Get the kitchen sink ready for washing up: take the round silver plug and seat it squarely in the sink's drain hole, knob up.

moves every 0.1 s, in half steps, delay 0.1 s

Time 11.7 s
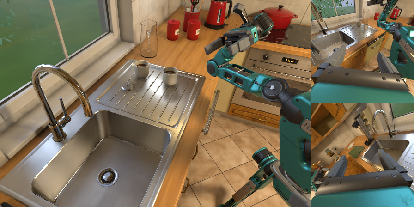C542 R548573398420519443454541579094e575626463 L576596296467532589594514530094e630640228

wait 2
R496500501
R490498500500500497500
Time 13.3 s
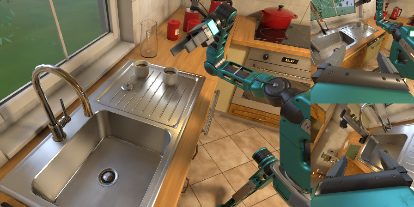C542 R513578402426539446471555579094e571622460 L576596296467532589594514530094e630640228

R408550527505512481500e491492495
R406560531506514479500e491490495
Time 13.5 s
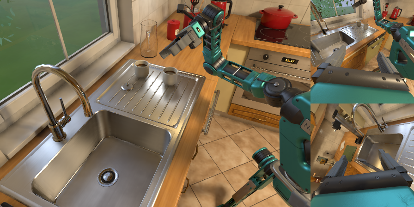C542 R503583405427546449479555581094e570621460 L576596296467532589594514530094e630640228

R409568537507516481500e495490497
R414576543510518481500e496490498
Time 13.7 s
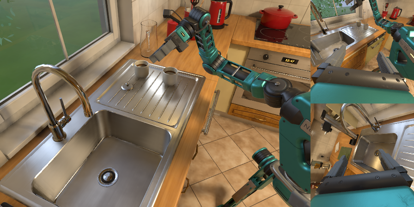C542 R492591409428553455488554583094e569620459 L576595296467532589594514530094e630639228

R420584551513518481500e496490498
R426588561516520482500e496492498
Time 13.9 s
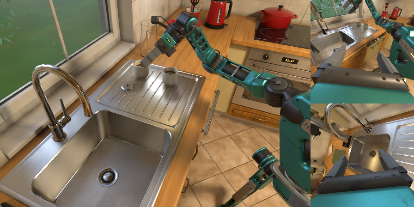C542 R483600414430560463497550586094e568619459 L576596296467532589594514530094e630640228

R434588568517520483500e495494497
R446588573519520482500e496492498
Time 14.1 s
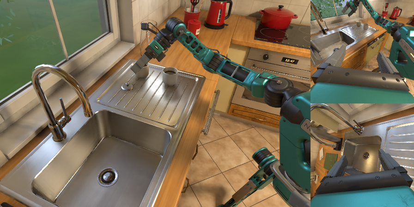C542 R476610421431567472507545589094e567619458 L576596296467532589594514530094e630639228

R455588577520518483500e496492498
R464582582520518483500e500494500
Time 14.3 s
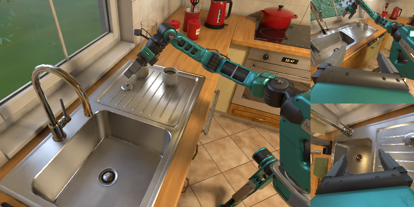C542 R471620429435573482516537592094e567618458 L576596296467532589594514530094e630639228

R474578584521518485500e497492500
R484570584521518485500e497492500
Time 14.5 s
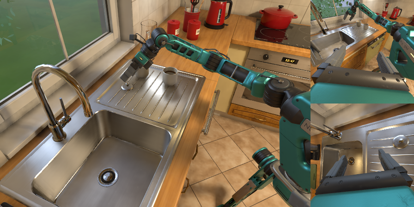C542 R468626436437577489522531592094e567617458 L576596296467532589594514530094e630640228

R491562583520516486500e497494500
R496554579519514489500e500494503
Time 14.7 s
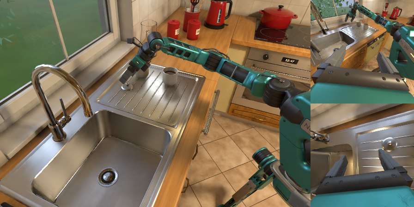C542 R466635448442582502531520593094e566616457 L576595296467532589594514530094e630639228

R502548574518512490500e498496501
R504538567515512490500e501498502
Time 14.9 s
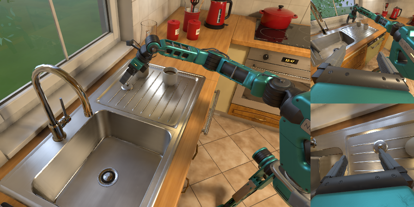C542 R466641456446583510536512592094e566616458 L576596296467532589594514530094e630639228

R506532557514510491500e497498500
R506524547512508493500e498498501
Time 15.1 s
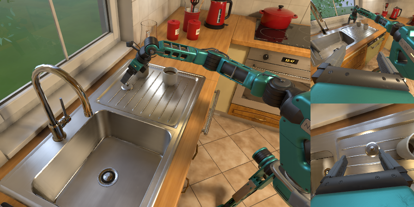C542 R467644463449585516540506591094e566615457 L576596296467532589594514530094e630640228

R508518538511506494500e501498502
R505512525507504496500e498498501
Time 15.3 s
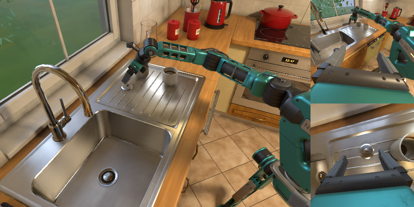C542 R468646467452585521542502591094e566615457 L576596296467532589594514530094e630640228

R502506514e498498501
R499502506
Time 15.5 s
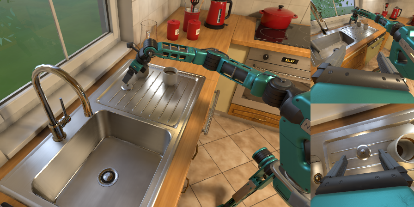C542 R468647469452585523543500590094e566615457 L576595296467532589594514530094e630639228

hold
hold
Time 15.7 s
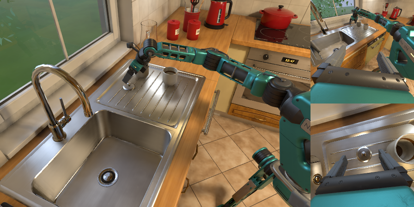C542 R468647469452585523543500590094e566615457 L576596296467532589594514530094e630639228

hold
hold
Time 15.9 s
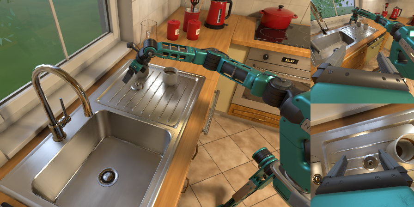C542 R468647469452585523543500590094e566615457 L576596296467532589594514530094e630639228

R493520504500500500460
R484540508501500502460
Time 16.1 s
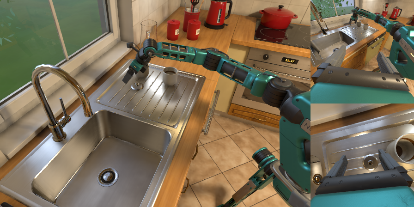C542 R467649469452585523543500590094e566615457 L576595296467532589594514530094e630639228

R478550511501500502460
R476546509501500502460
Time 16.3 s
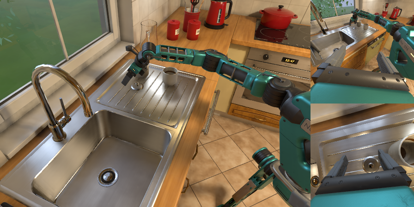C542 R465654470452585523543500590082e564616456 L576596296467532589594514530094e630639228

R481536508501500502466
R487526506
